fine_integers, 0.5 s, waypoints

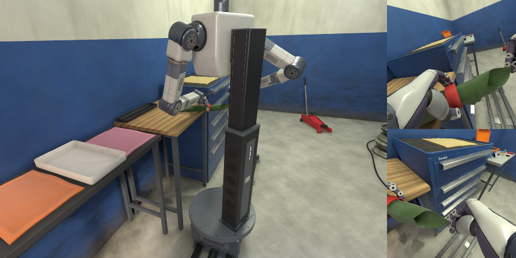R 230 -380 862, 29 42 -86, 77 -64 -6, 0, tips 15 51 123, 26 54 127, 5 38 120, -10 43 55, -22 42 51. L 347 -234 861, -2 -47 -88, -73 60 -31, 51, tips 16 -12 125, 24 -79 125, 6 -78 126, -10 -43 56, -22 -42 51. Base. Camera -636 848 1343, 66 -63 -41, -70 -72 -3
22985,-37956,86181,-25385,-11669,-6522,0,1459,5096,12326,2553,5367,12669,499,3844,12044,-1013,4292,5527,-2193,4180,5076,34736,-23394,86114,11386,-26205,6492,5119,1568,-1219,12453,2418,-7855,12525,572,-7822,12560,-986,-4289,5609,-2192,-4188,5095,0,0,0

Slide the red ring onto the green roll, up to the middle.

22429,-38531,86181,-26299,-12490,-5559,0,1626,6204,11858,2081,3927,12102,498,3994,12122,-1026,4312,5498,-2156,4165,5056,34700,-23384,86225,11383,-26216,6494,3647,1732,-4801,11634,2271,-6133,12220,531,-5948,12033,-1009,-4231,5595,-2142,-4147,5121,9,-2,-10
